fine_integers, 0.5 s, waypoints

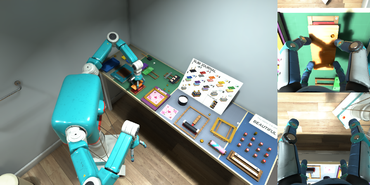R 352 -300 248, 1 -1 -100, 0 100 -1, 126, tips 0 -73 123, 72 0 123, 0 72 123, -72 0 123. L 405 342 71, 0 0 -100, -100 1 0, 69, tips 0 39 123, 43 0 123, 0 -43 124, -42 0 123. Base. Camera 379 -676 1194, 2 63 -77, 100 -4 -1
35222,-29987,24793,0,31340,-81,12610,0,-7257,12321,7237,0,12328,0,7238,12328,-7237,0,12328,40503,34245,7095,-22060,22323,58,6864,0,3906,12312,4341,0,12319,0,-4298,12351,-4174,0,12323,0,0,0

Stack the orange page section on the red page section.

35211,-29986,24824,8,31426,2,12610,0,-7253,12323,7235,0,12329,0,7235,12329,-7235,0,12329,40381,34275,6815,-22107,22335,124,5373,0,1242,11337,450,0,10822,0,-411,10852,-299,0,10822,14,0,0
